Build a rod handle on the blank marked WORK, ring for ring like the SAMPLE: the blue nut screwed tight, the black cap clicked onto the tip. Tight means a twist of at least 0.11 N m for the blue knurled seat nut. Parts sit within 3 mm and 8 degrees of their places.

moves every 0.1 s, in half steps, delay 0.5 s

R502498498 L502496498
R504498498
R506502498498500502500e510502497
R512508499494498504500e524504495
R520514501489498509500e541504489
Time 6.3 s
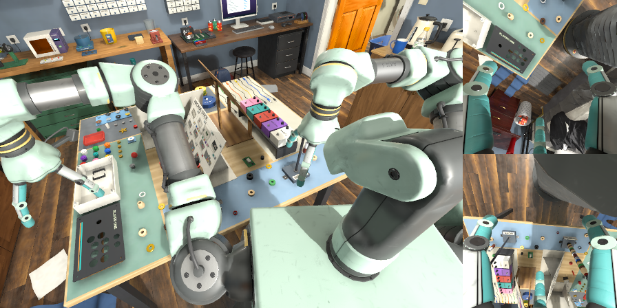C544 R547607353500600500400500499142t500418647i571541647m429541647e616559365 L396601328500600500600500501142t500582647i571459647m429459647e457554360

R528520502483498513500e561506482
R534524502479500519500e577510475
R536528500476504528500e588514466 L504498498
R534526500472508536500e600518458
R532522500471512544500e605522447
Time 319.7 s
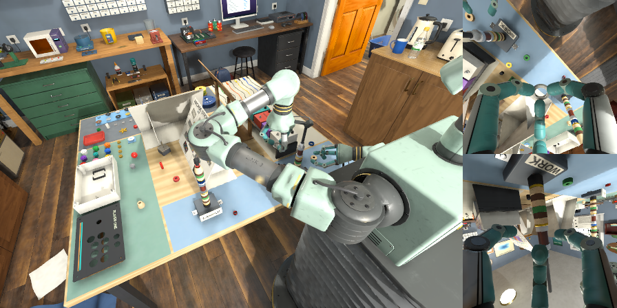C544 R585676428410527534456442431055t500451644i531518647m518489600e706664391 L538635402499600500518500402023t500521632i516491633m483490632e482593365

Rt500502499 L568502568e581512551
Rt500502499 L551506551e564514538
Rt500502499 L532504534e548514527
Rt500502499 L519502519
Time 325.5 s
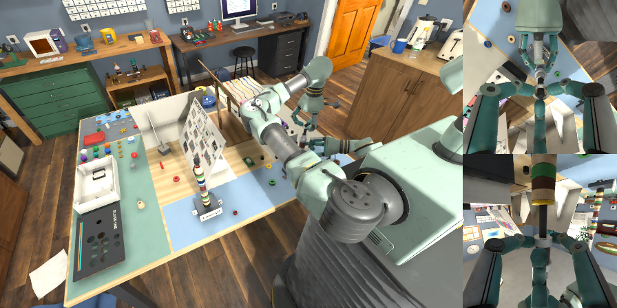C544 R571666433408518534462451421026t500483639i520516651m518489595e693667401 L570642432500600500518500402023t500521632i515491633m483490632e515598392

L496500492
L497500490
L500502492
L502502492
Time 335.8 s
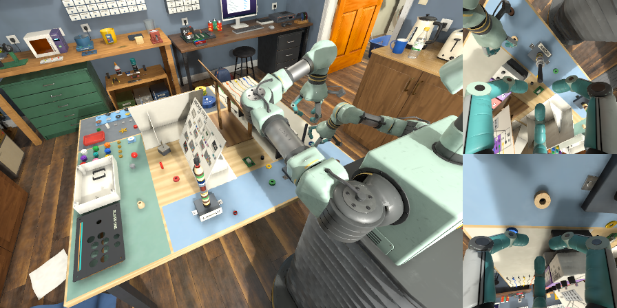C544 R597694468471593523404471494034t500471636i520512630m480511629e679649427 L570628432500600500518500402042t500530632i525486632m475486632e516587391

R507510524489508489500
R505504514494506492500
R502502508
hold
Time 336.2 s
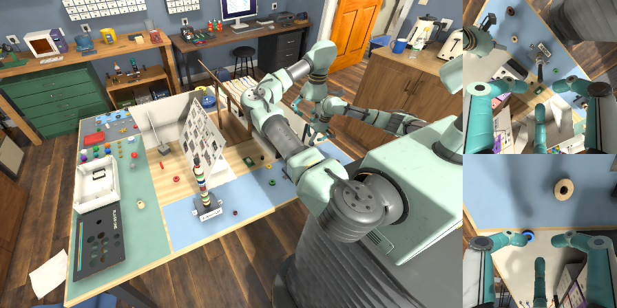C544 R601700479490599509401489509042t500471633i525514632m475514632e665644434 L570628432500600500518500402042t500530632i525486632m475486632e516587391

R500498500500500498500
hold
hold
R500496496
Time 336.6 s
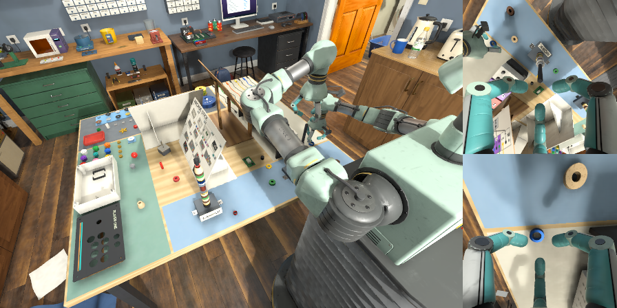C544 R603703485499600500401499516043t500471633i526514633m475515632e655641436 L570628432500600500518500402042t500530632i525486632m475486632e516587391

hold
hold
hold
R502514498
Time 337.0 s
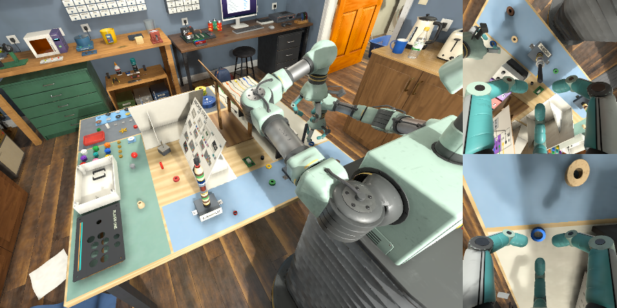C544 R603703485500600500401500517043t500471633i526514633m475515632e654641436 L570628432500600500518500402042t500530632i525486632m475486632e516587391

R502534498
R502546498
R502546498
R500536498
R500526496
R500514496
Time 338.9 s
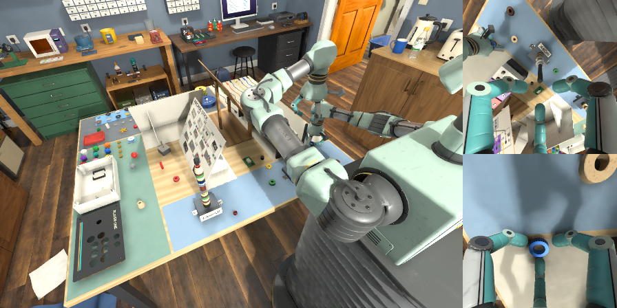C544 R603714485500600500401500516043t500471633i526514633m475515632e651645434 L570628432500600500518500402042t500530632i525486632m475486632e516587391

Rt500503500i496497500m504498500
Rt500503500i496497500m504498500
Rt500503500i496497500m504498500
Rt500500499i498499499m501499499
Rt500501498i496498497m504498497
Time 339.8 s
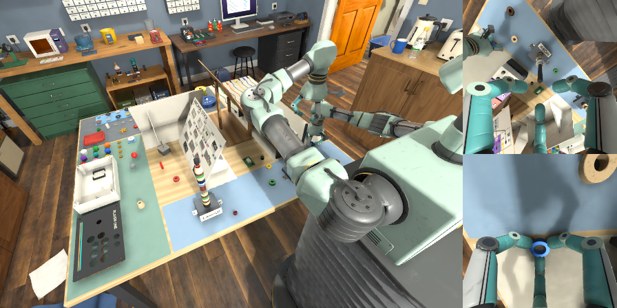C544 R603714485500600500401500516027t500479633i518510634m481511633e651645434 L570628432500600500518500402042t500530632i525486632m475486632e516587391

hold
hold
Lt500505501i498501501m502501501
hold
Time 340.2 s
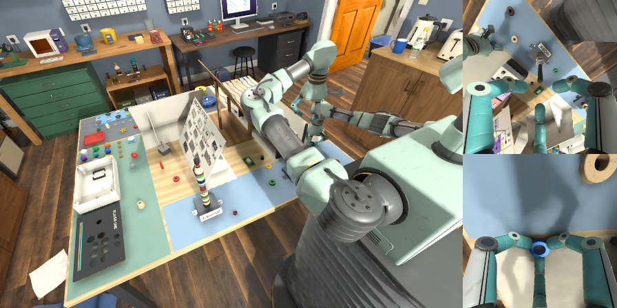C544 R603714485500600500401500516026t500478632i518510632m482510632e651645434 L570628432500600500518500402042t500530632i525486632m475486632e516587391

Lt500504501i498501501m505503497
Li498501501m505503497
Li498501501m505503497
Li498501501m505502497
Li498501501m504502497
Li498501501m504502497
Li498501501m504503497
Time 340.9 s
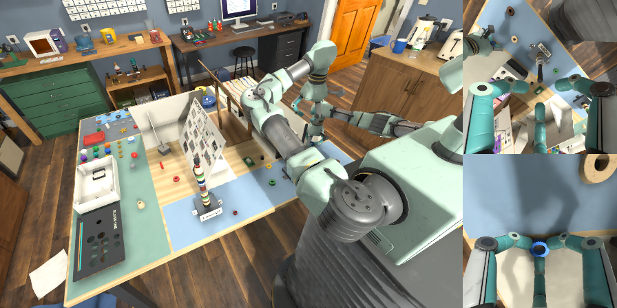C544 R603714485500600500401500516026t500478632i518510632m482510632e651645434 L570628432500600500518500402041t500535634i523487634m479488631e516587391

Li499501501m504503497
Lm504502497
Lt500500501i500500502m504502497
Lm504502497
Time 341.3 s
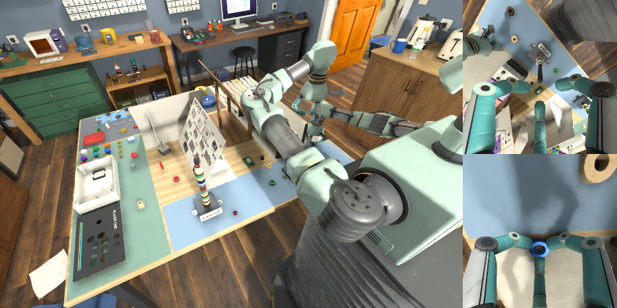C544 R603714485500600500401500516026t500478632i518510632m482510632e651645434 L570628432500600500518500402036t500535634i521488635m484491628e516587391

Li501499502m504502497
Lt500501501i502499502m504502497e502490500
Lm504502497e498470494
Lm503502496e497454490
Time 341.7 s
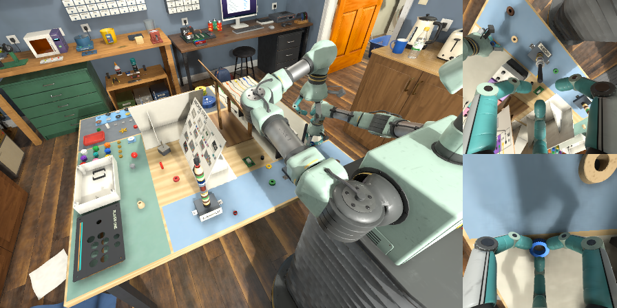C544 R603714485500600500401500516026t500478632i518510632m482510632e651645434 L570628432500600500518500402031t500535634i520489636m489494624e516587391

Li502499501m503502496e499446488
Li502499501m503502496e501444486
Li501499501m503502497e505452490
Li501499502m503502498
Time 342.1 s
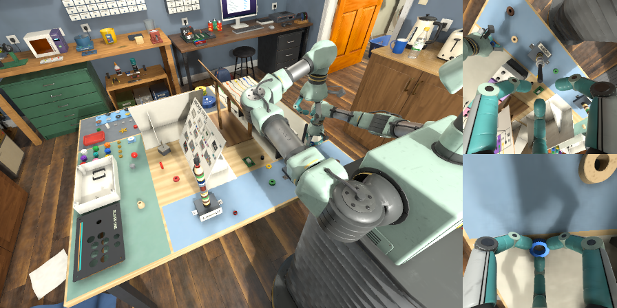C544 R603714485500600500401500516026t500478632i518510632m482510632e651645434 L570628432500600500518500402029t500535635i521488638m493496621e516587391

Lm503502498
Li501499501m503502498
Li502499502m503502498
Lm503501498
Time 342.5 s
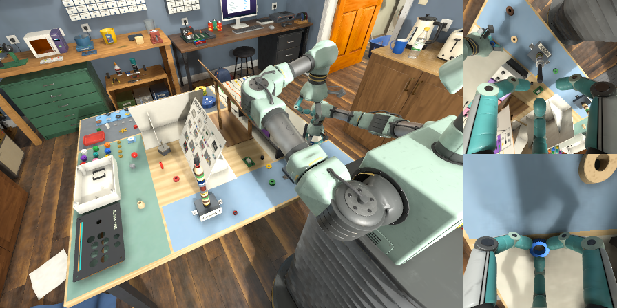C544 R603714485500600500401500516026t500478632i518510632m482510632e651645434 L570628432500600500518500402028t500536635i523487640m497498616e515575388

Lt500499500i504498501m500500501
R500482496 L496490500504502502500t500494497i502499490m472484520
R500462494502502500500 L490478507508508503500t500495498i502499492m476486518
R495436488502506500500 L481464515514514505500m481489512
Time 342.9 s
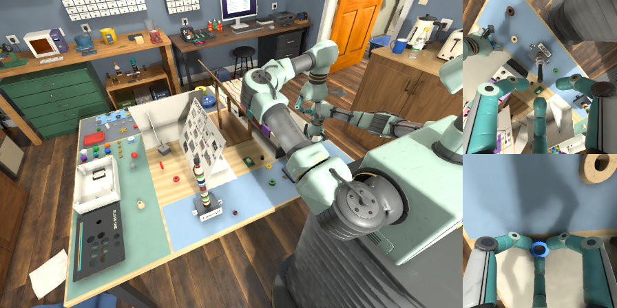C544 R603714485500600500401500516026t500478632i518510632m482510632e651645434 L570628432500600500518500402029t500536635i525485643m502501613e515573388

R487418477500510500500 L471456522518518507500t500499499i499500496m489494504
R480402463500518500500i495496497 L459450525525522508500i499501497
R469390450500524500500 L446450527529526510500
R464382442500530500500 L433456524531530510500
R460380436498532500500 L423464521531532512500
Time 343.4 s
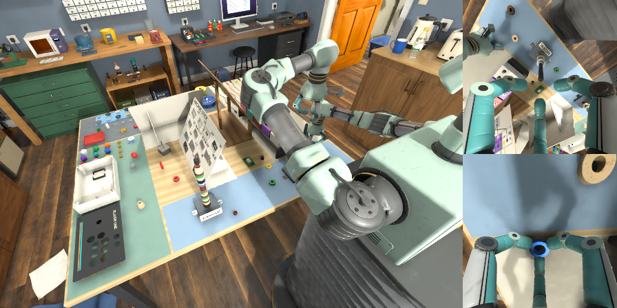C544 R603711485500600500401500517026t500478632i518510632m482510632e653644435 L569627433499600503516503401040t500531633i527484635m482490630e515572387

R460378436498534498500 L415474513533532512500e428546468
R460376436498534498500 L406484510533530512500
R460376436498534500500 L400494506533530512500
R460376436498532500500 L398500502533530512500
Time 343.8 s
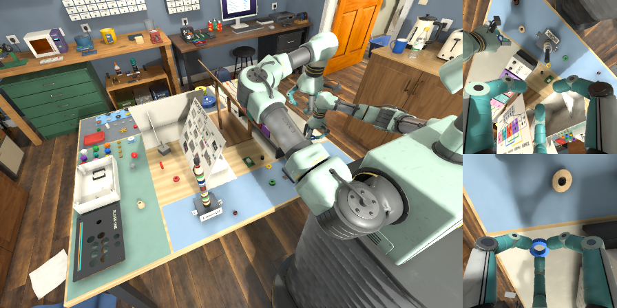C544 R600697481500600501403500526026t500478632i518509632m482510632e657639437 L563620438496599515504515401044t500531633i526485632m475486632e512570385

R460376434498532500500e473400522 L406506498533532512500
R462376434498532500500e469400516 L418514495533532512500
R462378434498534500500e467398510 L435524490533530512500
R462378436498534500500e462390504 L455532487533530512500e455610449
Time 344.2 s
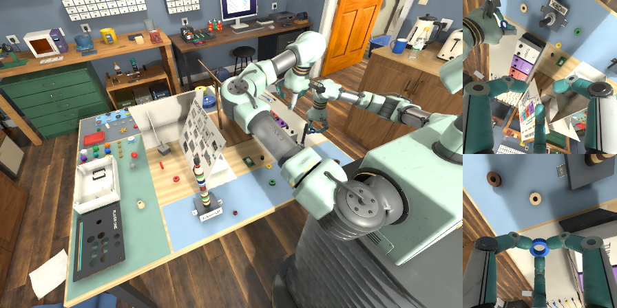C544 R594677470500600501410500544026t500478632i518509632m482510632e658627442 L549615442494594534484533407044t500530632i527485632m474485632e500576379

R458386430500534500500e456388499 L479544481531530512500
R453398423500534500500e451400493 L499556476531530512500
R449416417500534500500 L518564471533530514500
R449440415498532500500 L536572466533530512500
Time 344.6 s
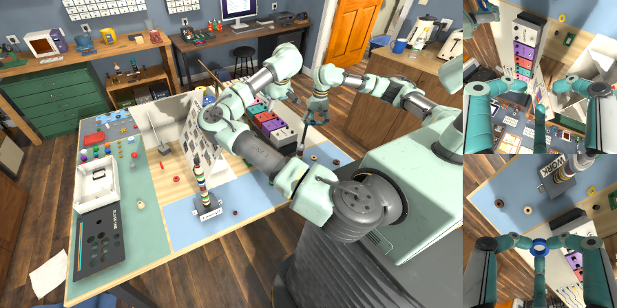C544 R587656460500600501420500560026t500478632i518509632m482510632e655610446 L533616443496585553465548420044t500530632i527485632m474485632e486590369

R455466425498526500500 L548580463533532512500
R464484438498520500500 L554584463533532512500
R477492457i494497497m505496497 L556584462533532512500
R489496477500506500500 L558586462533530512500
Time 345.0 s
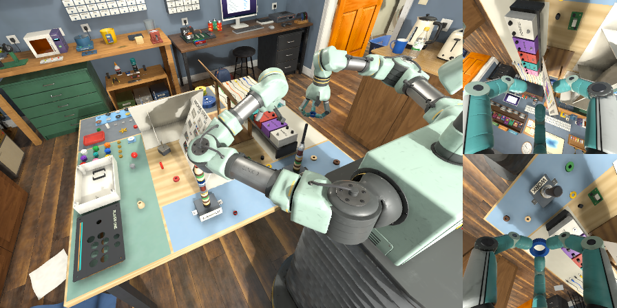C544 R578635446500600501436499577026t500478632i518509632m482510632e646587445 L528624441502572570446559440044t500530632i527485632m474485632e477613357

L556584462533530512500
L558584462533532512500
L558584462533532512500
L556584462533532512500
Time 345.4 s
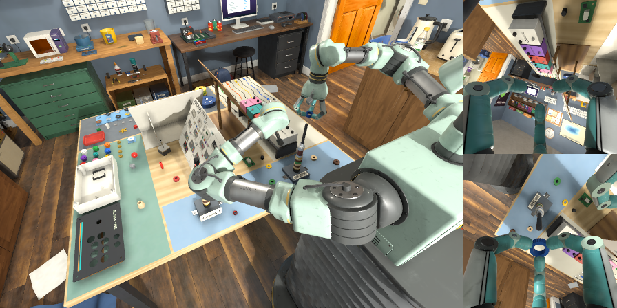C544 R571629435500600500447500585026t500478632i518509632m482510632e640580443 L534636436510559580434564461044t500530632i527485632m474485632e477628350

L556584462533530512500
L554582463533530512500
L552578465531528510500
L546570469527526510500
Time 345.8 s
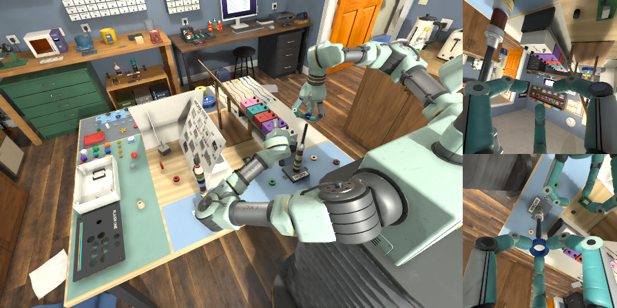C544 R569629432500600500450500586026t500478632i518509632m482509632e638579443 L545652429524543587423564490044t500530632i527485632m474485632e482651332

L540556473523522509500
L531544480518518507500
L521528487512512503500
hold
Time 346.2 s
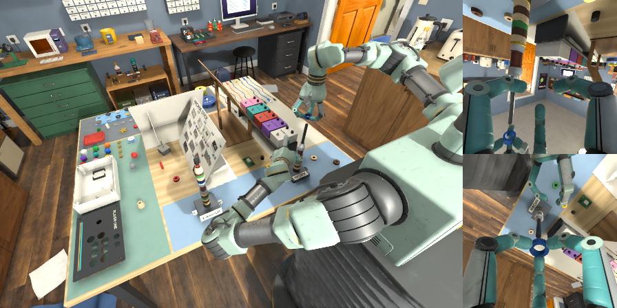C544 R569629432500600500450500586026t500478632i518509632m482509632e638579443 L554665424535530589420558513044t500530632i527485632m474485632e485659321

L506502496
hold
hold
hold
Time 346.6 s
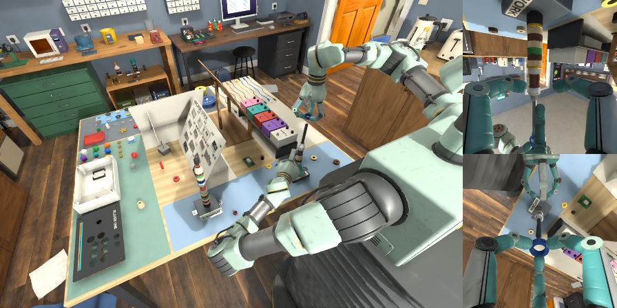C544 R569629432500600500450500586026t500478632i518509632m482509632e638579443 L561675419546519587420551532044t500530632i527485632m474485632e490664314

hold
R504498498 L502496500
R506500500 L504496502
hold
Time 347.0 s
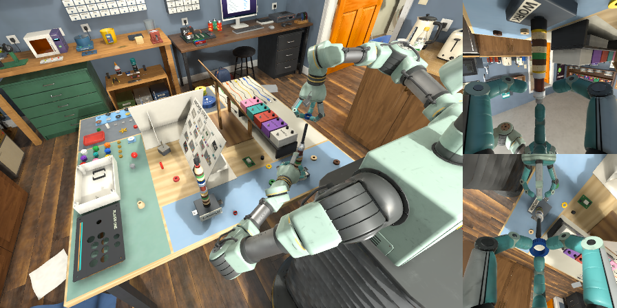C544 R569629432500600500450500586026t500478632i518509632m482509632e638579443 L562678418548517586420549535044t500530632i527485632m474485632e491665312

hold
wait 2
L511498515
L522498533
Ri495496497m506497496 L531498550
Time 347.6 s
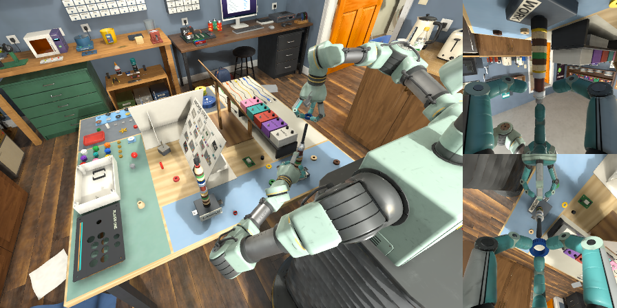C544 R570629432500600500450500586026t500478632i518509632m482509632e638579443 L562677419548517586420549535044t500530632i527485632m474485632e491665313

L534498556
L531498552
L529496542
L518496527
hold
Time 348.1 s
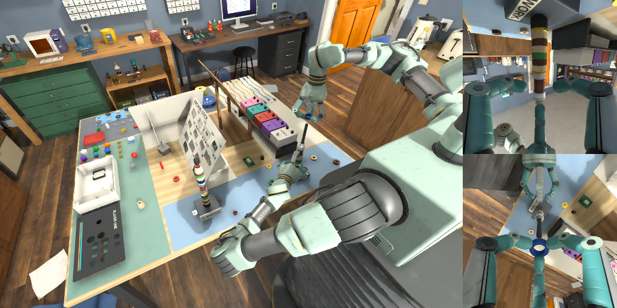C544 R570629432500600500450500586026t500478632i518509632m482509632e638579443 L564677422549517586421550535044t500530632i527485632m474485632e493667318

Lm495496507
Lm494496508
Lm493495509
Lt500506504i493504503m508504503
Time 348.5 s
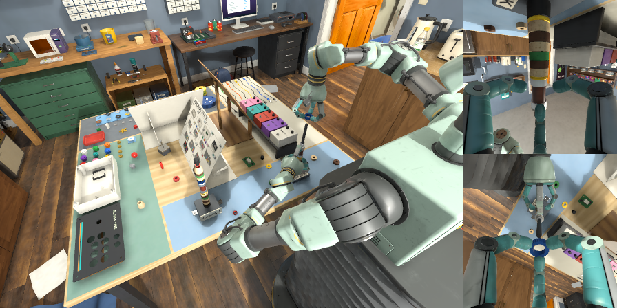C544 R570629432500600500450500586025t500478632i518509632m482509631e638579443 L568677429549517586421550535042t500530632i527485632m476487628e495668324

R504498502
Li495503503
L511504511t500502502i500500504
Li502498504
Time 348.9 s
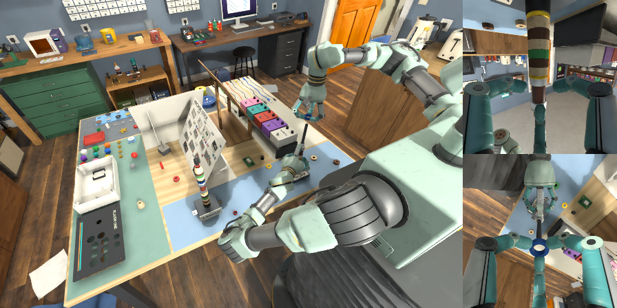C544 R569629432500600500450500586025t500478632i518509632m482509631e639580443 L568677430549515586421550536041t500530632i527485632m478488626e496668325

Li503498504
Lt500501501i504498505
Li504498504
Li504497504
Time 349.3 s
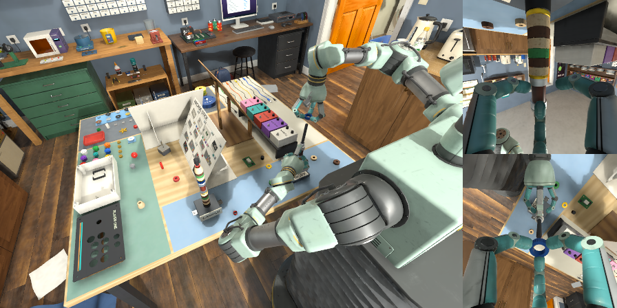C544 R569629432500600500450500586025t500478632i518509632m482509631e639580443 L569676430549515586421549536035t500536636i521488635m485492626e496669326

Li505497504
Rt500504497m505497498
hold
hold
Lm508504502
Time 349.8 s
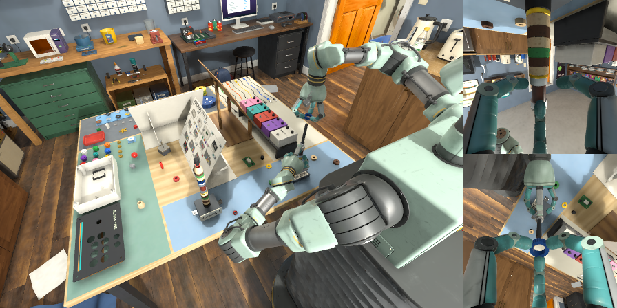C544 R569629432500600500450500586025t500478632i518509632m482509631e639580443 L569676430549515586421549536041t500538638i527484644m485492626e497669326

hold
hold
Lt500500501
hold
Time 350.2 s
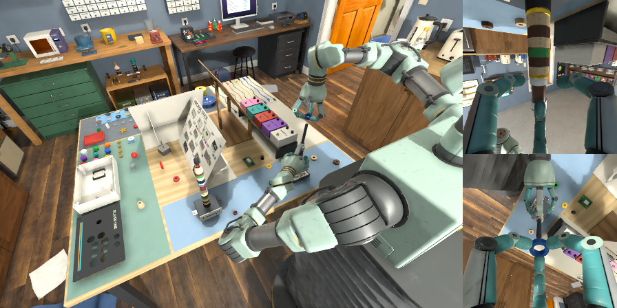C544 R569629432500600500450500586026t500478632i518509632m482510632e639580443 L569676430549515586421550536044t500538638i531482647m485492626e497669326

hold
hold
hold
hold
Lm508504501
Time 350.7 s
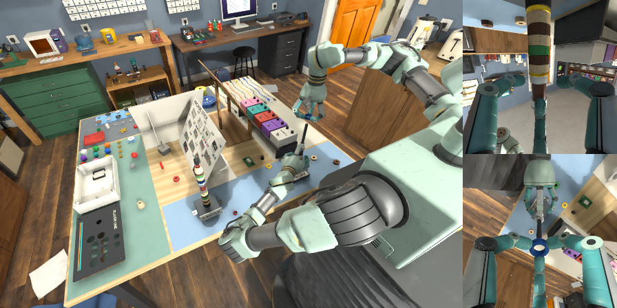C544 R569629432500600500450500586026t500478632i518509632m482510632e639580443 L569675430549514586421549536042t500538639i531482647m488494627e496669326

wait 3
Lt500501500m502501502
Lm501500503
Rt500504499i494497497m505496497 Lm502501502
Lm503501502
Lm503502502
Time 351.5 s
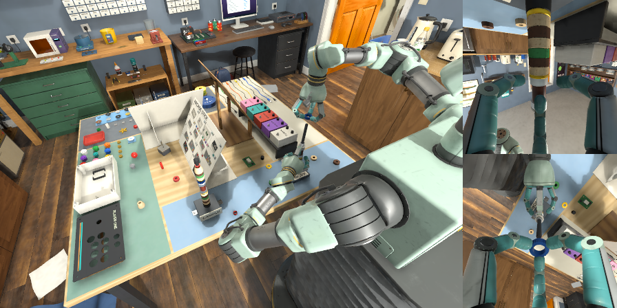C544 R569629432500600500450500586026t500478632i518509632m482510632e639580443 L569676430549515586421550536036t500538639i531482647m496498626e497669326

Lm503501502
Lm503501502
Lm503501502
Lm502501502
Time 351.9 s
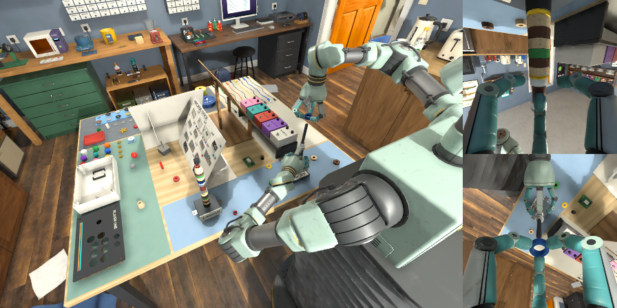C544 R569629432500600500450500586026t500478632i518509632m481509632e639580443 L569677431549515586421550536034t500539639i531482647m500500625e497669326

Lt500503501i493504500m503501501
Lt500483498i492504503m503501501
Lt500478498i492504502m504501500
Lt500479497i491505501m504501500
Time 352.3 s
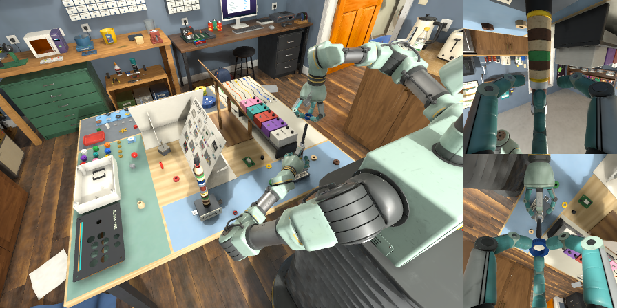C544 R570629432500600500450500586026t500478632i518509632m481509632e639579443 L569677431549516586421550536039t500539639i531482647m507504623e497668327

Lt500490499i488507499m504501500
Lt500490496i488508498m503502500
Lt500488493i488510496m504502499
Lt500487493i489511496m504502499
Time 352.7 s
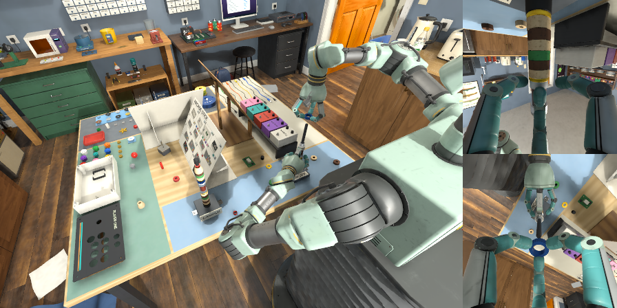C544 R570629432500600500450500586026t500478632i518509632m481509632e638579443 L570677432549517586421550535029t500525639i525486649m512507622e497668327

Lt500486492i489512495
Lt500485492m502501499
Lt500485492
hold
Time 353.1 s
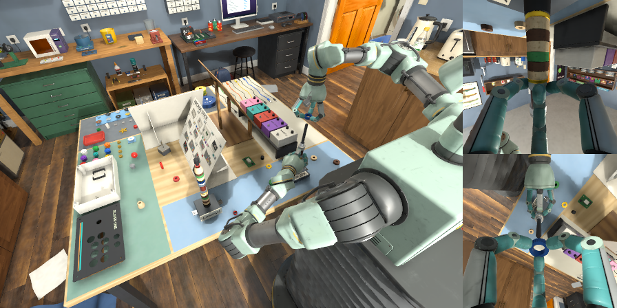C544 R569629432500600500450500586026t500478632i518509632m481509632e638579443 L569678432548517586420549535025t500519639i520485651m516508621e496668327

hold
R506514498t500505497i496496497m506497496 L508480496
R506530498e502538508 L508464496
R506538498 L508448496
R506536498500500502500 L508446498
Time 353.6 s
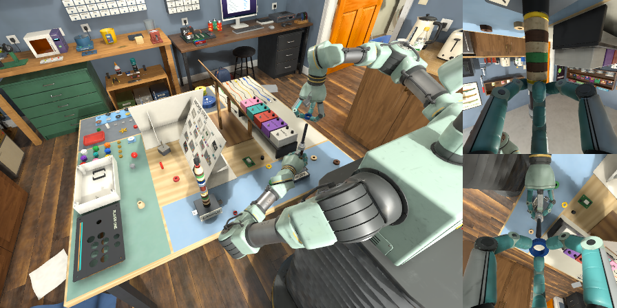C544 R569629432500600500450500586026t500478632i518509632m481509632e638579443 L569678432548518586420549535027t500517638i520484651m519510620e496668327

R504530498 L508446498
R504530498 L508450496
R504536498 L508464496
R504546498
R504552498
